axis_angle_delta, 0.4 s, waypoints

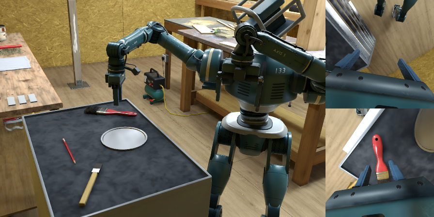R 267 -558 68, 1 1 -100, 98 22 1, 51. L 410 -73 195, 0 0 -100, 0 100 0, 110. Camera 1396 -26 584, -88 -26 -41, -30 95 2

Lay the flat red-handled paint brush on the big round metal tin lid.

right position: -0.1 -0.1 -5.3; rotation: -0.06 0.09 -0.99 4.7
left position: 0.0 0.0 0.0
